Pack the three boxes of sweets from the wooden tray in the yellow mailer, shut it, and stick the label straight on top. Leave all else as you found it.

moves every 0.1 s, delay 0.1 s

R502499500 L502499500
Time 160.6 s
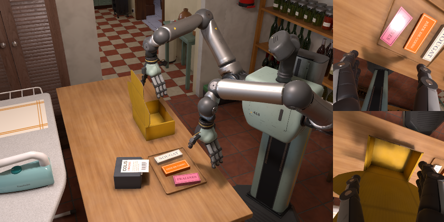C533 R484697603500600500568500427126t500425645i523574647m500574647r477574647e550620642 L541721505499600500431500573126t500576645i523426647m500426647r477426647e612635479

R502498500 L502498500
R501494500e498496498 L501494500e498496501
R501489500e498490499 L501490500e498491501
R502485500e498486499 L502485500e498486501
R502481500e498482499 L502481500e499483501
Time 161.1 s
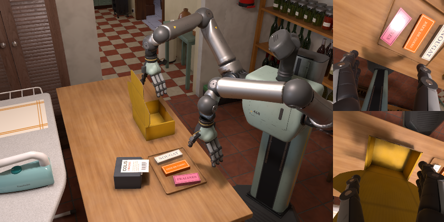C533 R484694603500600500568500427126t500425645i523574647m500574647r477574647e550616642 L541718505499600500431500573126t500576645i523426647m500426647r477426647e612631479

R502477500e499479498 L502477500e499480501
R502473500e500477496 L501474500e500477503
R501474500e500478496 L501474500e500478503
R501478500e498480498 L502478500e499481502
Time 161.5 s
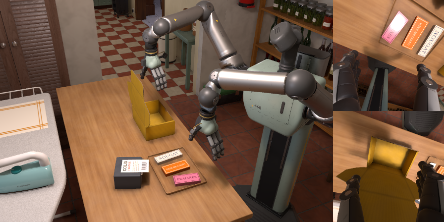C533 R484684603500600500568500427126t500425645i523574647m500574647r477574647e550607642 L541707505499600500431500573126t500576645i523426647m500426647r477426647e613621480

R501479500e498480499 L502480500e498481501
R502479500e498480499 L501480500e498481501
R502480500e498480499 L501480500e498481501
R502479500e498480499 L502479500e498480501
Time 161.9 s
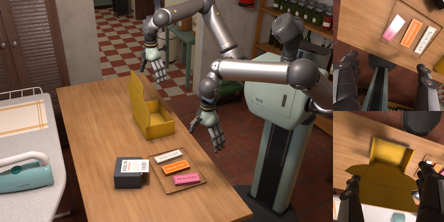C533 R484676603500600500568500427126t500425645i523574647m500574647r477574647e550600642 L541700505499600500431500573126t500576645i523426647m500426647r477426647e612615480

R502477500e498479498 L502478500e499480501
R502478500e498480498 L502479500e499480501
R502479500e498480499 L501480500e498481501
R502479500e498480499 L501479500e498481501
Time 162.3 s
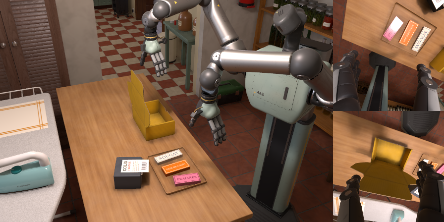C533 R484667603500600500568500427126t500425645i523574647m500574647r477574647e550591642 L541691505499600500431500573126t500576645i523426647m500426647r477426647e613605480

R501477500e498479498 L502477500e499480501
R501479500e498480498 L502479500e499480501
R502479500e498480498 L502479500e498480501
R502478500e498479498 L502479500e498480501
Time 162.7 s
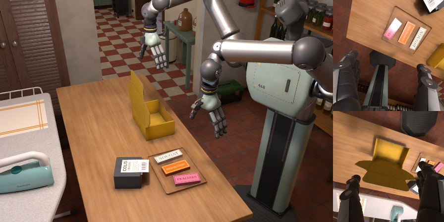C533 R484657603500600500568500427126t500425645i523574647m500574647r477574647e550580642 L541680505499600500431500573126t500576645i523426647m500426647r477426647e613594480

R502478500e498479499 L502479500e498480501
R502478500e498479499 L502478500e498480501
R502477500e498479498 L501477500e498479501
R502477500e498479498 L501478500e499479502
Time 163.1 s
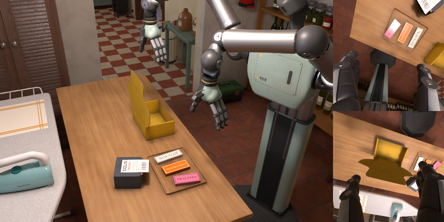C533 R484647603500600500568500427126t500425645i523574647m500574647r477574647e550570642 L541671505499600500431500573126t500576645i523426647m500426647r477426647e612585480

R502478500e498479498 L502478500e499480502
R502479500e498480498 L502479500e498481501
R502480500e498480499 L502480500e498481500
R502483500e496482501 L502484500e497482500
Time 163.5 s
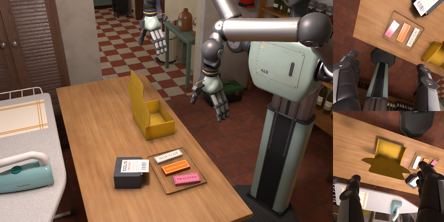C533 R484639603500600500568500427126t500425645i523574647m500574647r477574647e550563642 L541663505499600500431500573126t500576645i523426647m500426647r477426647e612578480

R502487500e496485501 L502488500e497486499
R501492500e497492499 L502493500e498493500
hold
hold
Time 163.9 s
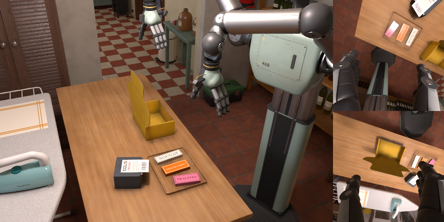C533 R484634603500600500568500427126t500425645i523574647m500574647r477574647e549557642 L541658505499600500431500573126t500576645i523426647m500426647r477426647e612572479

hold
R503498500
hold
B500499499
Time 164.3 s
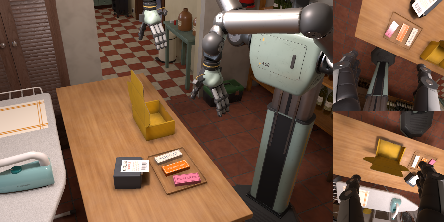C533 R484634603500600500568500427126t500425645i523574647m500574647r477574647e550557643 L541658505499600500431500573126t500576645i523426647m500426647r477426647e612572479

B498494496
B495486491
B491476485
B487468478
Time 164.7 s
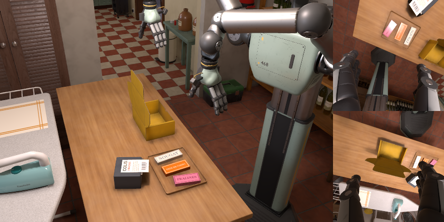C533 R484634609500600501567501425126t500425645i523574647m500574647r477574647e549557646 L539658509499600500433499574126t500576645i523426647m500426647r477426647e610572482

B484461473
B482454469
L501498502 B480450467
B478446464
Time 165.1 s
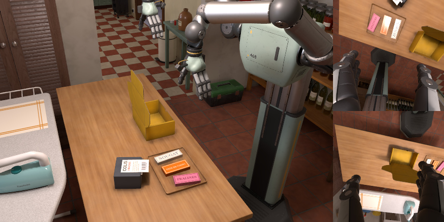C533 R480634647500600500559500419126t500425645i523574647m500574647r477574647e550557678 L525658543499600500440500580126t500576645i523426647m500426647r477426647e592572509

B478444462
B477443461
B477443461
B478446463
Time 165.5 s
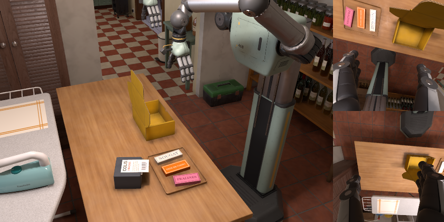C533 R480634691500600500549500413126t500425645i523574647m500574647r477574647e553557713 L513658582500600500450500587126t500576645i523426647m500426647r477426647e576572540

B479448464
B481453468
B484458472
B487465476
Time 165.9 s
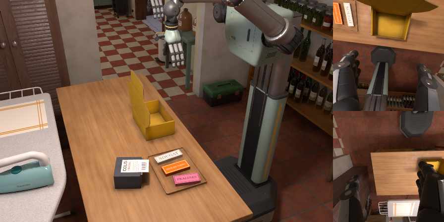C533 R485634728500600500540500408126t500425645i523574647m500574647r477574647e560557743 L507658616499600500459500591126t500576645i523426647m500426647r477426647e566572568

B490474482
B493482488
B497491494
hold
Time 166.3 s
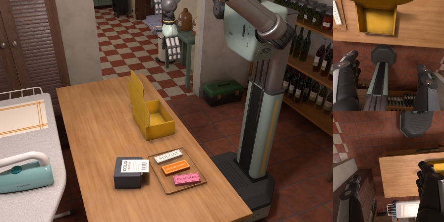C533 R488634742500600500536500407126t500425645i523574647m500574647r477574647e563557753 L505658630499600500463500593126t500576645i523426647m500426647r477426647e562572578

hold
hold
hold
L502499504
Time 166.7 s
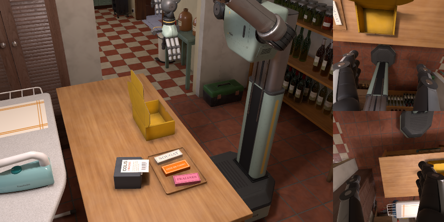C533 R488634741500600501537501407126t500425645i523574647m500574647r477574647e563557754 L505658628499600500463500593126t500576645i523426647m500426647r477426647e562572579

hold
hold
hold
L502500496
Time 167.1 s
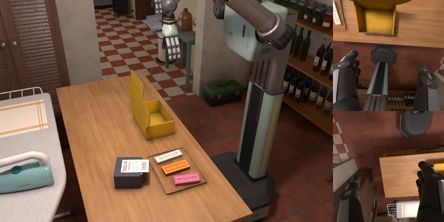C533 R488634742500600500536500407126t500425645i523574647m500574647r477574647e563557754 L505658630499600500463500593126t500576645i523426647m500426647r477426647e562572580

L502504492t500496500i500504500m500504500r500504500
L501510485t500493500i500507500m500507500r500507500
L500517473500499500500t500490500i500510500m500510500r500510500
L500523463t500489500i500511500m500511500r500511500
